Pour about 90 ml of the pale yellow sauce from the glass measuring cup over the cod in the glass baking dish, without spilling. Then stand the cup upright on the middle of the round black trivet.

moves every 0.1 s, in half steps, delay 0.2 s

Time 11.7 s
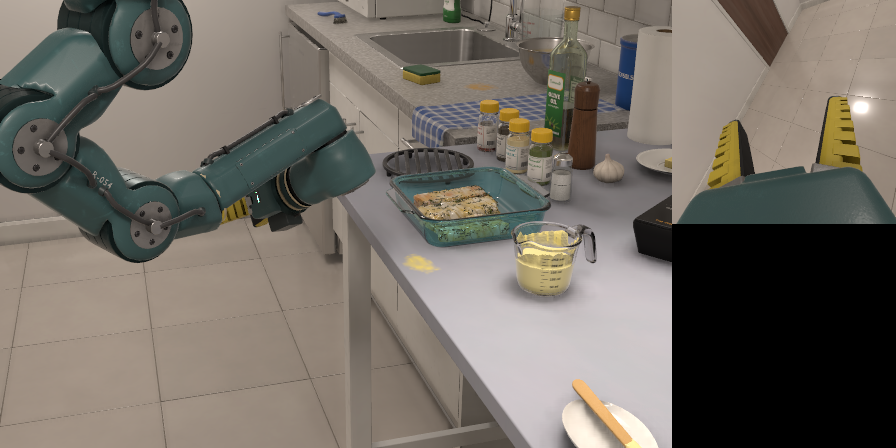C523 R458626550425550543561526575092e442593476

hold
B500503500
B500510500
B500520500
B500530500
B501539500
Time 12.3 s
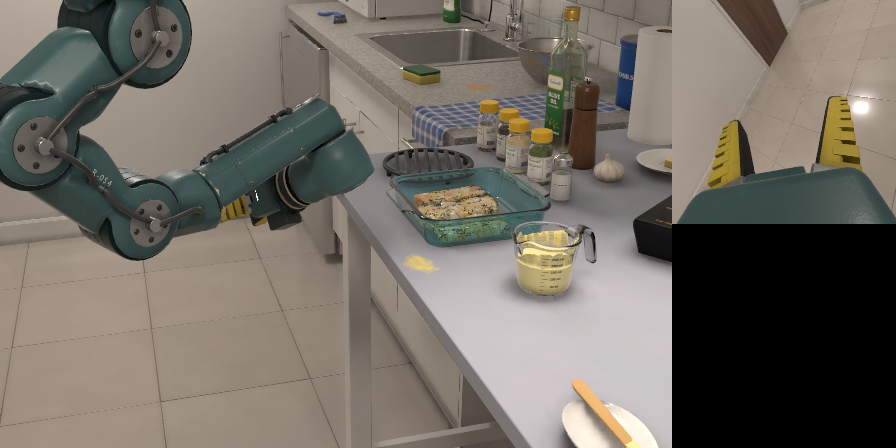C523 R457626553425550543561526575092e441593480

B501547500
B500555500
B500560500
B501564500
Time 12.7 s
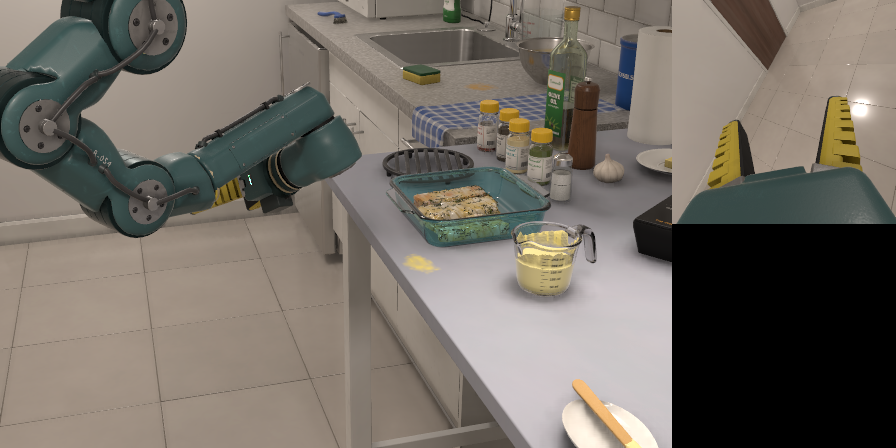C523 R452626573425550543561526575092e436593499

B501567500
B501569500
B501568500
B500566500
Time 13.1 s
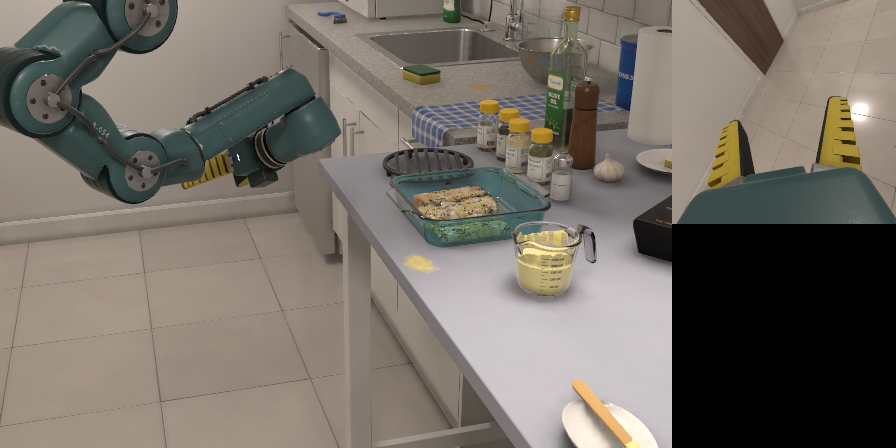C523 R445626597425550543561526575092e431593520

B500563500
B501558500
B501552500
B500545500
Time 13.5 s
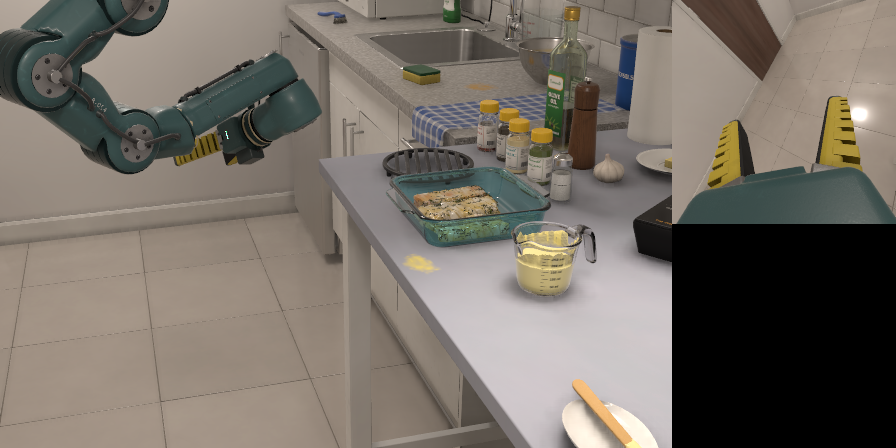C523 R438626625425550543561526575092e424593548

B500537500
B501528500
B501518500
B500508500
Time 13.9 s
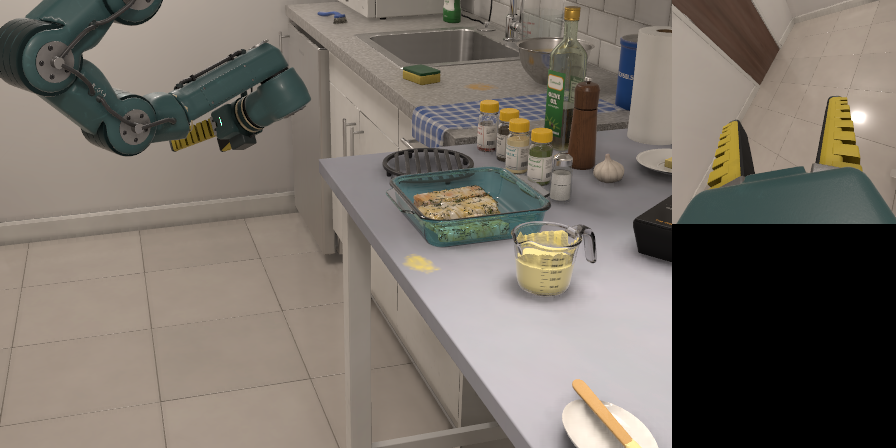C523 R434626643425550543561526575092e419593567

hold
hold
hold
hold
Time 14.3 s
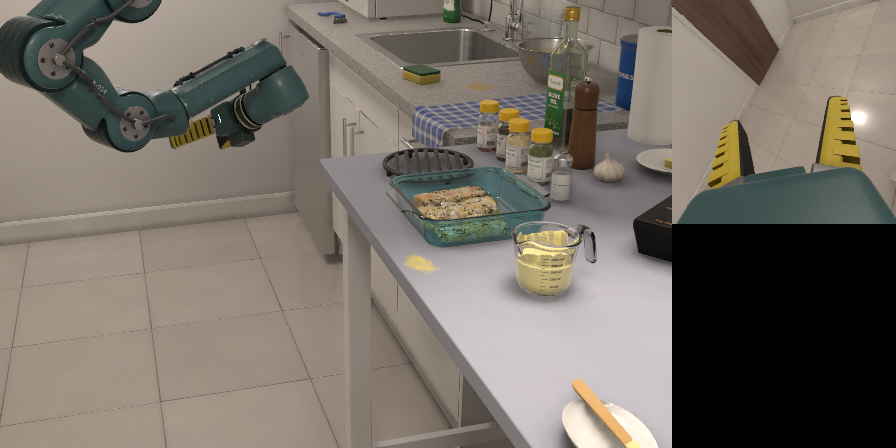C523 R433626646425550543561526575092e418593572

R504500497502506500500
R509500495504514501500
R517500490510526501500
R524498487518538498500
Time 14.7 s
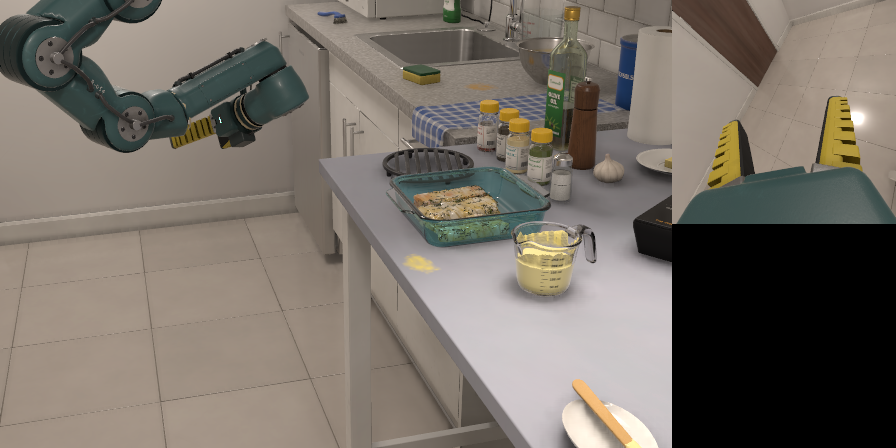C523 R434626645427549548564525572092e416593571

R532500480525548493500e422536460
R541498476529558488500
R547496474529566488500
R551496471527570494500
